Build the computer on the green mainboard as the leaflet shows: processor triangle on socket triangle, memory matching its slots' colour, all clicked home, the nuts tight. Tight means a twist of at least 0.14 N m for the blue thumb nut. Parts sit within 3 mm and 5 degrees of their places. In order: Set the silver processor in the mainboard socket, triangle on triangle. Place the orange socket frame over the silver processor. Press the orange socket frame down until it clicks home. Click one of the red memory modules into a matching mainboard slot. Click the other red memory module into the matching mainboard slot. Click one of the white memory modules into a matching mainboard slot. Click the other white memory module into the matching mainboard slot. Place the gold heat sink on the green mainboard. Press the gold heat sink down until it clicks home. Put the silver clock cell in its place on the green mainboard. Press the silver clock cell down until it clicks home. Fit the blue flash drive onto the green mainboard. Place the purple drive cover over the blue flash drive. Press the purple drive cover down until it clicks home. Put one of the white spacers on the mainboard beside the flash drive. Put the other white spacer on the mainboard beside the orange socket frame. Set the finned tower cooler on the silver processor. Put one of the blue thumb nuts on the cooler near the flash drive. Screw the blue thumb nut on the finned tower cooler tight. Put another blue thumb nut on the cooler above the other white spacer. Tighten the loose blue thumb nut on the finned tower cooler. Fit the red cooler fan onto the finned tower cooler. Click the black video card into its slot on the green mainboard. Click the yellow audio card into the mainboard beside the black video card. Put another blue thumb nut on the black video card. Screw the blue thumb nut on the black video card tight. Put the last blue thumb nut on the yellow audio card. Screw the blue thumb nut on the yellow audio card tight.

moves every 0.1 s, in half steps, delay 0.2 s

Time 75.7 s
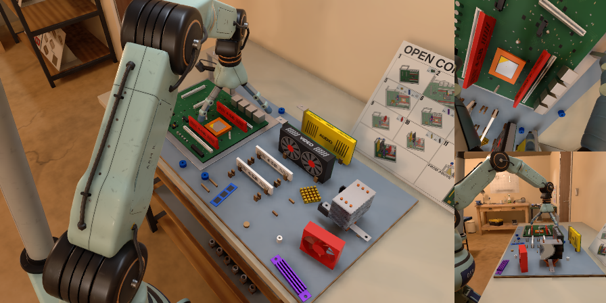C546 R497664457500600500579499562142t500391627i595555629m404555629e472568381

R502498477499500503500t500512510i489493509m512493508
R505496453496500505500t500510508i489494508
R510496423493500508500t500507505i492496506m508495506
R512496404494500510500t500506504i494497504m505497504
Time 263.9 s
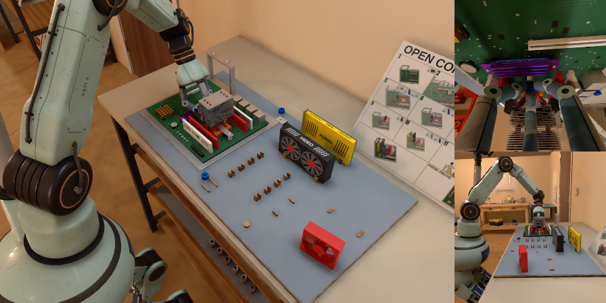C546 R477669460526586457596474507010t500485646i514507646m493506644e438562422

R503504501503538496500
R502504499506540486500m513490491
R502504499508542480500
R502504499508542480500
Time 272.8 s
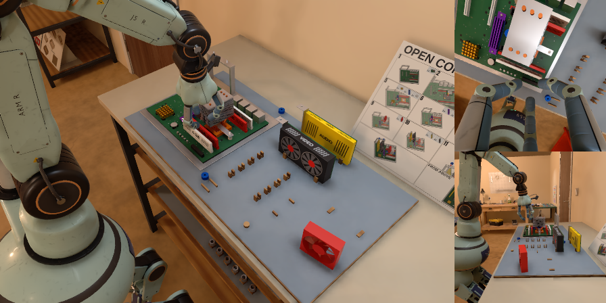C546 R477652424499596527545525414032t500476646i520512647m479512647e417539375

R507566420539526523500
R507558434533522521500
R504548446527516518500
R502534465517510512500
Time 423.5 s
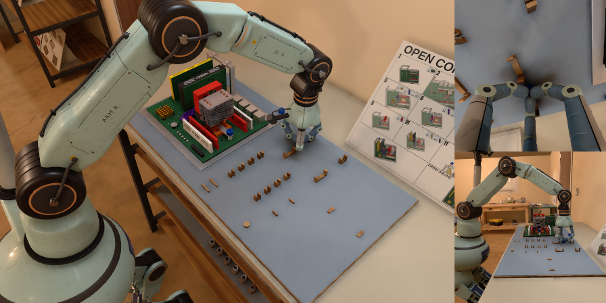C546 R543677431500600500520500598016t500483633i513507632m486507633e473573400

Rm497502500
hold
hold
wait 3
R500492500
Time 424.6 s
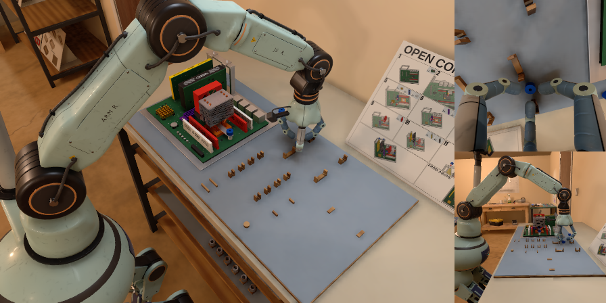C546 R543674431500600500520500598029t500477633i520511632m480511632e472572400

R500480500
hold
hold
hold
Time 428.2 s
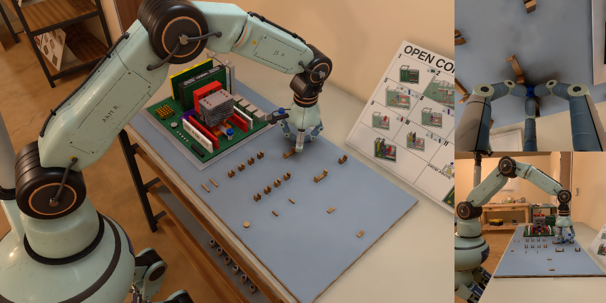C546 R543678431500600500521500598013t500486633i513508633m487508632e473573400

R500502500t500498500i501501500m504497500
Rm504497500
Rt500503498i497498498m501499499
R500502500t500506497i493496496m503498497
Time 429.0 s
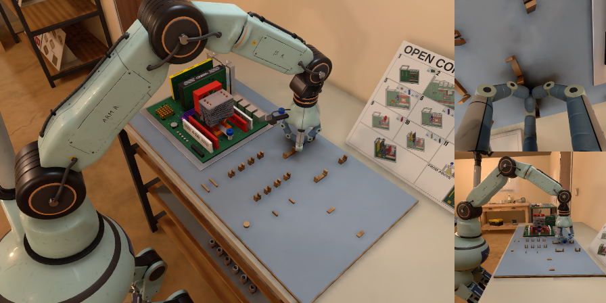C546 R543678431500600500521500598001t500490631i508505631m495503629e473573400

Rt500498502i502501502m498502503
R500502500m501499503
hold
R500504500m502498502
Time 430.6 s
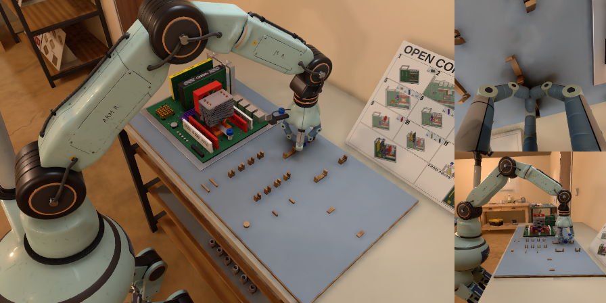C546 R543678431500600500521500598009t500486632i511506632m491505631e473573400

Rt500495501
Rm494504501
Rt500497501m495504502
hold
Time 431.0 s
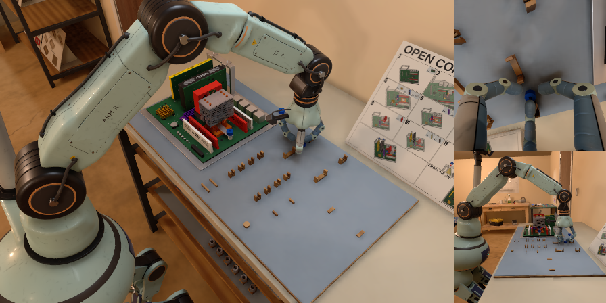C546 R543678431500600500521500598029t500477632i520511633m481511631e473573400

hold
Rm496503503
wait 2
R500494500
R500486500m496504503
R500482500t500500501m499501501
R500480500t500501500m502499499
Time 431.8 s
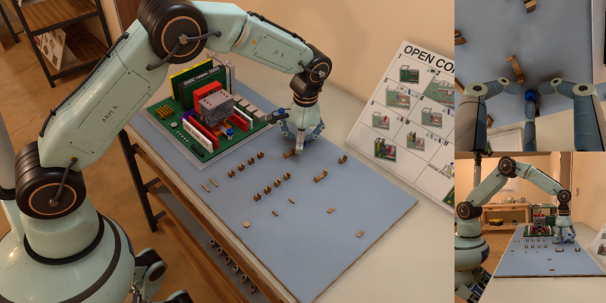C546 R543677431500600500521500598033t500475633i520511633m478513634e472573400

R500480500m503498499
R500480500t500501499m503498499
R500488500
hold
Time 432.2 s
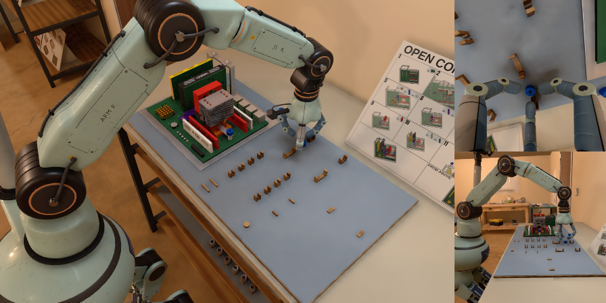C546 R543672431500600500521500598031t500476633i520511633m479512633e471571399

hold
R503500501500514500500
R504500503500530500500
R504502503500550500500
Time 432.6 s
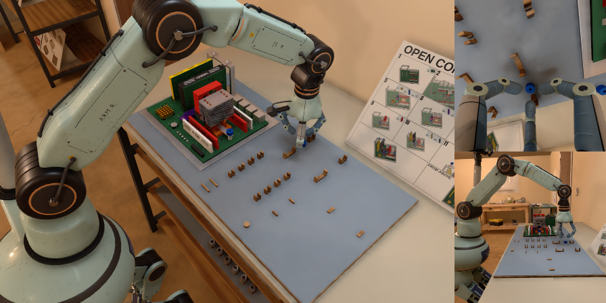C546 R543671431500600500522500597030t500477633i520511633m480512633e471571399

R506504504500568500500
R506504504502580499500
R506506504502582499500
R506508504500572500500
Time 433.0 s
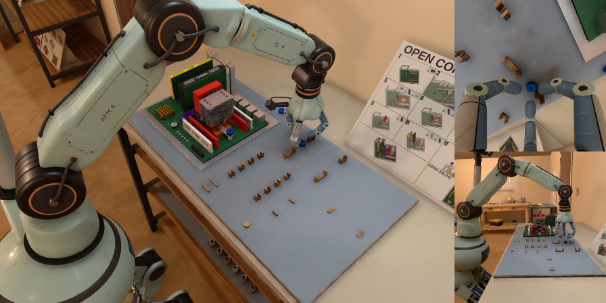C546 R544672431500600500561500579030t500477633i520511633m480512633e472572400

R506510504500562500500
R504508503500544500500
R501504502500526500500
R500502500500512500500
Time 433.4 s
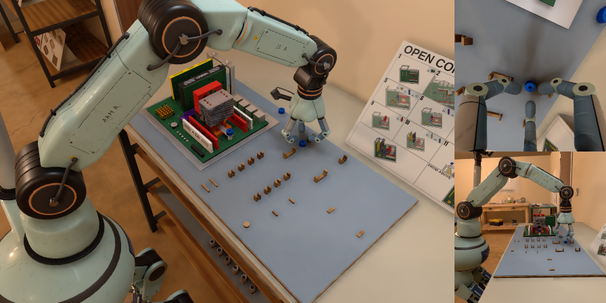C546 R545674432500600500592500539030t500477633i520511633m480512633e473574400

hold
hold
hold
hold
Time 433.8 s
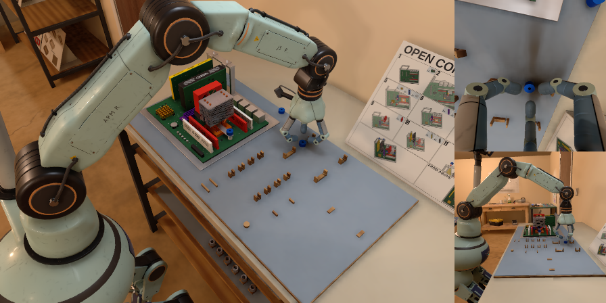C546 R545674432500600500595500532030t500477633i520511633m480512633e473574400

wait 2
R500502500
R500506500503500501500
R498510501
R498510501
R500510500
R500510500
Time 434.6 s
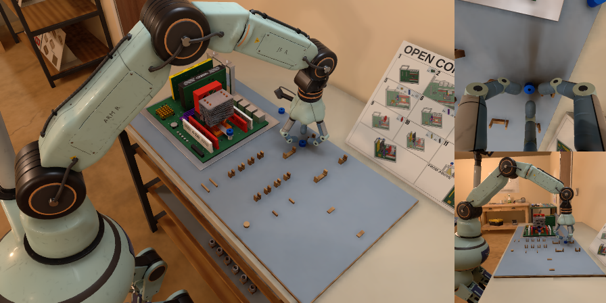C546 R545676432500600501595500532030t500477633i520511633m480512633e474575400

R500512500
R500512500
R500510500
R500510500
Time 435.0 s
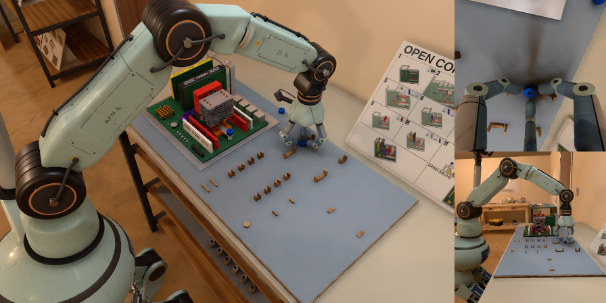C546 R545678432500600501595500532030t500477633i520511633m480512633e475576401

R500508500
R501506502
hold
R500502500
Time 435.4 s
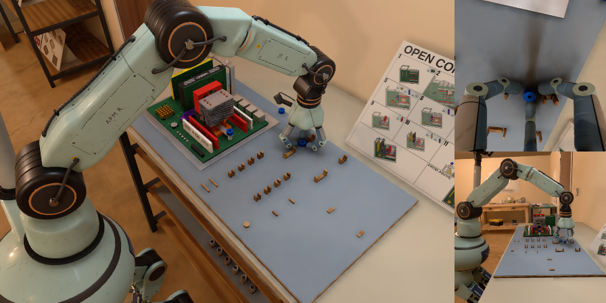C546 R545680432500600501595500532030t500477633i520511633m480512633e475576401

R499504498
R500504500
R500504500
hold
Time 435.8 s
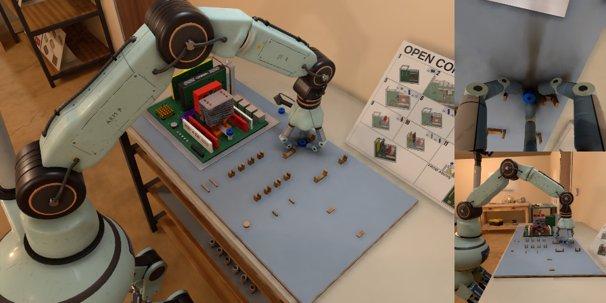C546 R545681432500600501595500532030t500477633i520511633m480512633e475577401

R500500500
Rm499500500
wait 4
Rt500505500i496498500m504498500
hold
Ri495498500m504498500
Rt500504500i495497500m504498500
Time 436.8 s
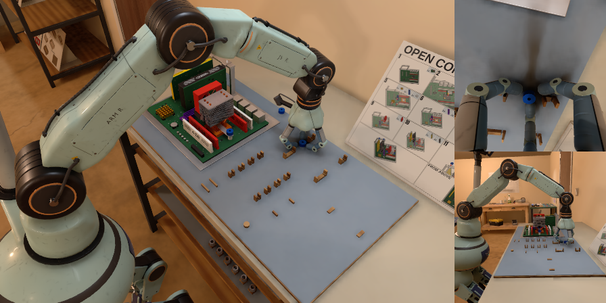C546 R545681432500600501595500532023t500481632i517510633m483510633e475577401

Ri496497500m504497500
Rt500503500i496497500m504497500
Rt500499500i499499500m501500500
Rt500501498i496498497m503498497
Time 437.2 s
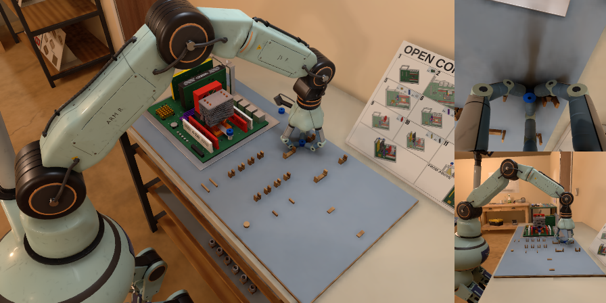C546 R545681432500600501595500532016t500483633i513507633m486508633e475577401

R500502500t500504497i493497495m506497495
R500502500t500506496i492496494m508496494
R500502500m507496496
R500504500
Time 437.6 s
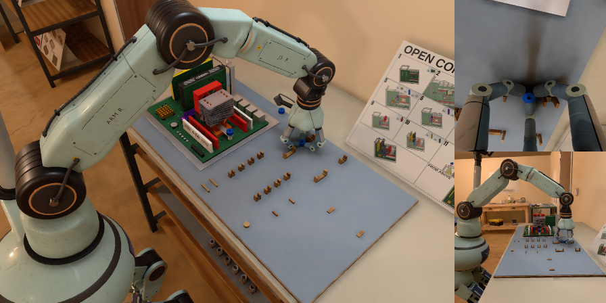C546 R545681432500600501595500532014t500484632i512507632m487508631e475577401

Ri494496496
R500504500
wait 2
R500492500
R498484501
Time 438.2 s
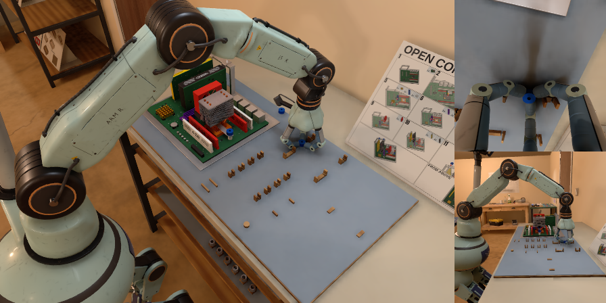C546 R545681432500600501595500532014t500484631i512507632m487508631e475577401

R495478507500492500500
R489474514500478500500
R478472531499452498500
R465472547499430498500
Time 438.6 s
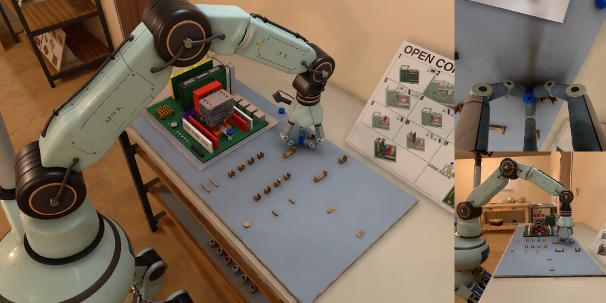C546 R544677434500600501592500539014t500484631i512507632m487508632e473575401

R457470556498416501500
R455472557498410501500
R456470558500408500500
R454470559500410500500i494495496m506495496
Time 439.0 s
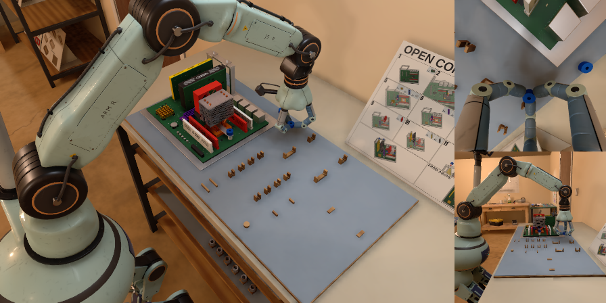C546 R536670445500600500553500585014t500484631i512507632m487508632e468571405

R454470559500408500500
R454470559500406500500
R456470558500410500500
R454470559500408500500
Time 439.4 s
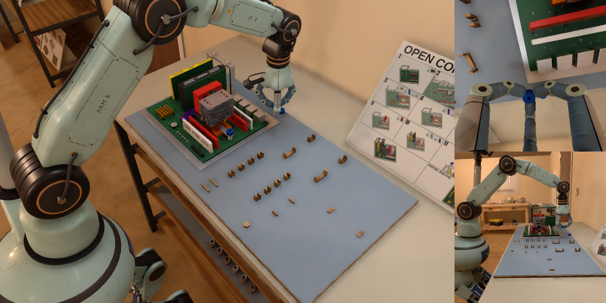C546 R524663460500600500478500598014t500484631i512506632m487507632e462568409

R454470559500408500500
R454472559500408500500
R454472559500408500500
R456472558498408501500
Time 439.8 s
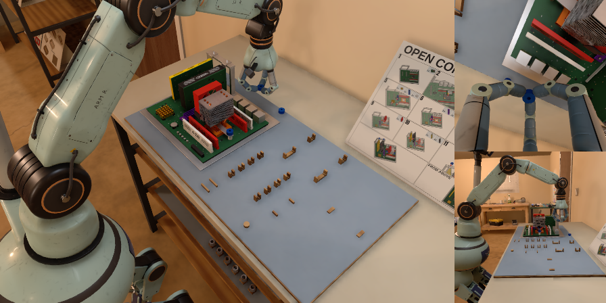C546 R514656473500600500420500561014t500484631i512506632m487507632e457567413

R454474559500408500500
R456478558500410500500
R456480558500410500500
R456482558501410502500
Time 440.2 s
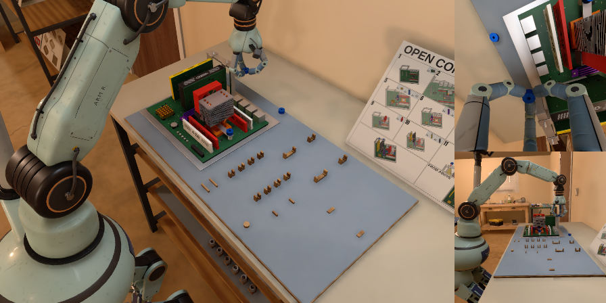C546 R504651486500600499400500495014t500484631i512506632m487507632e453568418

R459486552501418502500
R466490544500430500500
R477496530500452500500
R485500519500472500500
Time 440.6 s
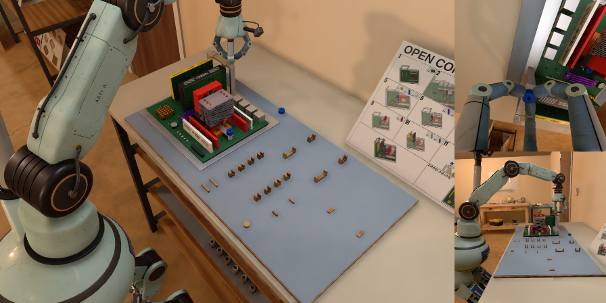C546 R497648496500600499417500445014t500484631i512506632m487507632e450571424

R493500508500486500500
hold
hold
hold
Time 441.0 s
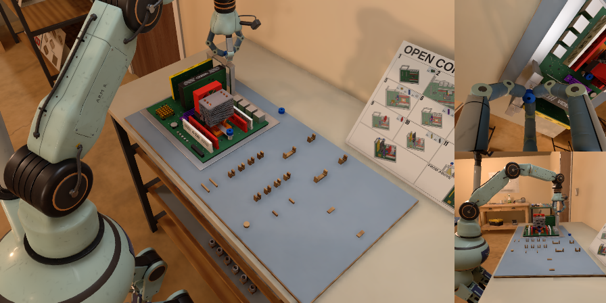C546 R495648498500600499425500434014t500484631i512506632m487507632e449572426

hold
Ri495495496m505494496
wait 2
R501502497
R500504496502500499500
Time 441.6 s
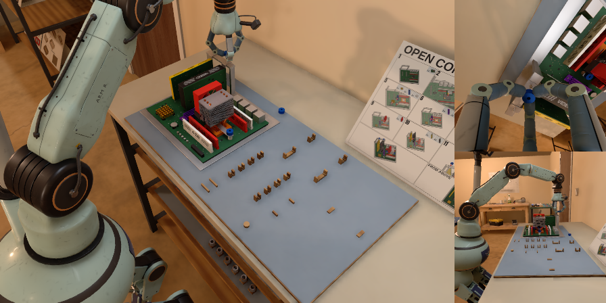C546 R495648498500600499425500434014t500483632i512506632m486506632e449572426

R499506494
R500508496
R500510500
R500512500
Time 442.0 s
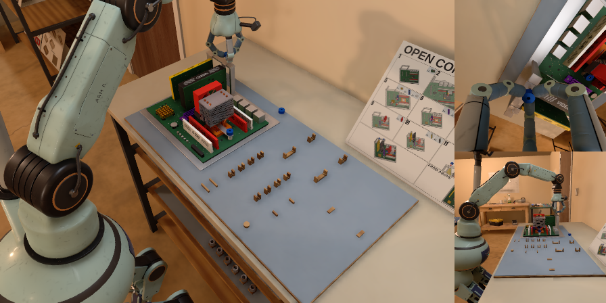C546 R495649497501600500425500434014t500483632i512506632m486506632e449571425

R500510500
R500506500
R500504500
R500506500
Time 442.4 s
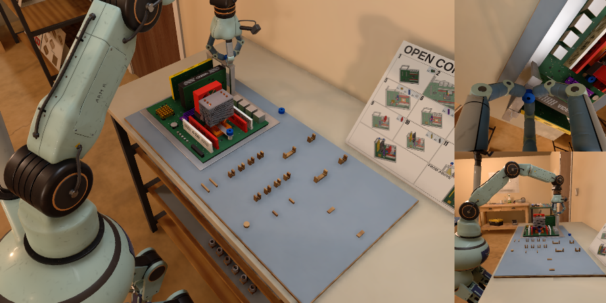C546 R495651497500600500425500434014t500483632i512506632m486506631e449571425

hold
R503504501
R503504501
R500500500i495496497m507496496
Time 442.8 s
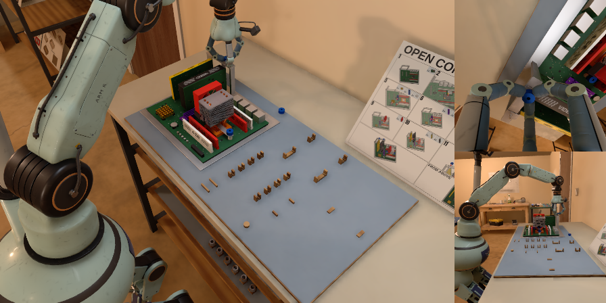C546 R495652497500600500425500434014t500483632i512506631m486506632e449572425

hold
R502500499
hold
hold
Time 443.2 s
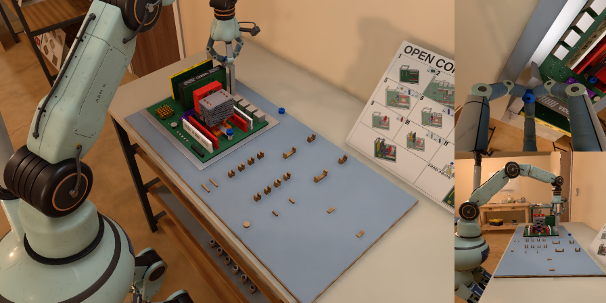C546 R495652497501600500425500434014t500484631i512506632m486507632e449571425

hold
R502500499500504500500
R503500501501536502500
R503502501501580502500
R502502499500602500500
R502502499500610500500
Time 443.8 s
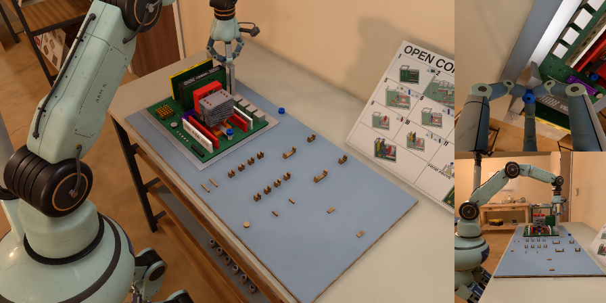C546 R494652497500600500409500458014t500484631i512506632m487508632e449572425

R504502498501612502500
R504502498501610502500
R504502498501608502500t500504498m506494495
R504504498501608502500
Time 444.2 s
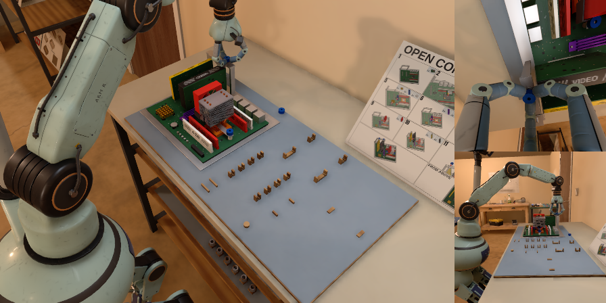C546 R494652498500600501404500529014t500484631i512506632m487508632e449571425

R505502497499610503500
R504502495498610501500
R504502495500608500500
R504502495501610502500
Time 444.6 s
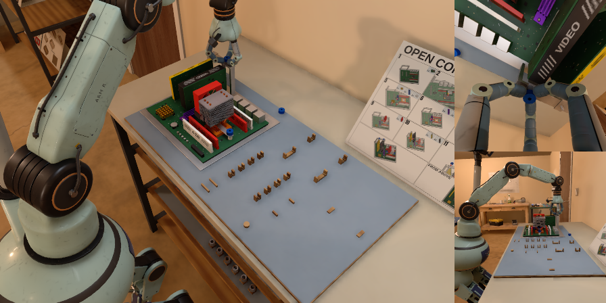C546 R494652498500600500465500594014t500485631i513507632m487509631e449572425

R504504495501610502500
R502504495501610502500
R502502495501608502500i492496495m504493496
R502502495499610503500
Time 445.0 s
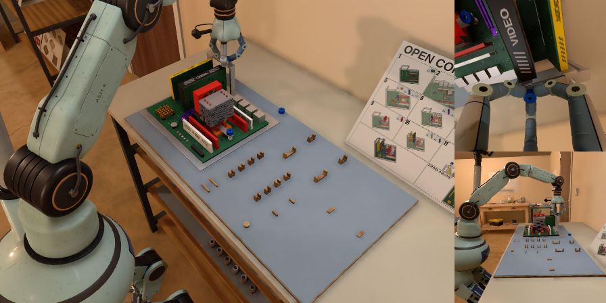C546 R495653498500600501545499590014t500485631i513507632m488509631e449572425

R502502495498610501500
R502502495500610500500
R500504496501610502500
R500502496501610502500
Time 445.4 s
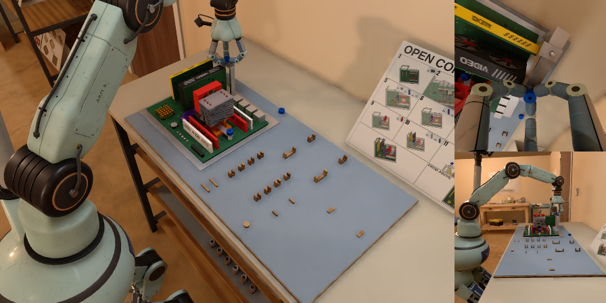C546 R495653498500600500593500537014t500484631i513507632m488508631e449572425

R500502496500608500500
R500502496500608500500
R498502496501610502500
R498504496501608502500i493497496m503494497
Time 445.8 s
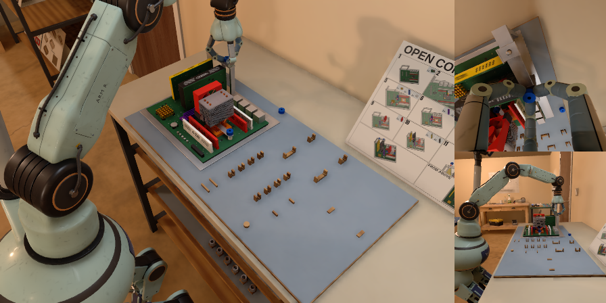C546 R495653498501600500585500448014t500483631i513506632m488507631e449572425

R499502498501608502500
R499502498498608501500
R499502498498610501500
R500502500500606500500
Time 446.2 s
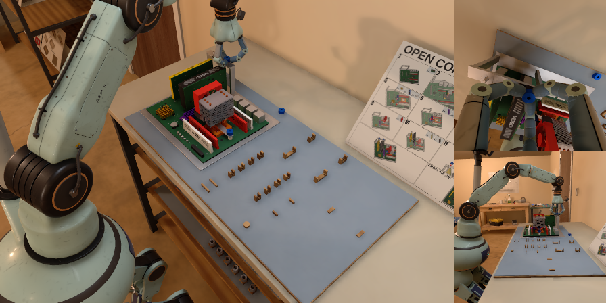C546 R495653497500600500520500402014t500483632i512506631m487506631e450572425

R500502500500570500500
R500502500500528500500
hold
hold
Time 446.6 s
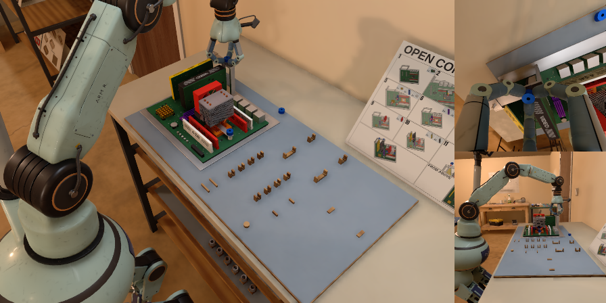C546 R495653497500600500469500405014t500483632i511506631m486506631e449572425

R500502500500496500500i496497498m505496497
R500502500500490500500t500502499i498499499m502498499
R501498502498474501500t500499500i501500500m499500500
R500494504498452501500t500497500i502501500m498501500
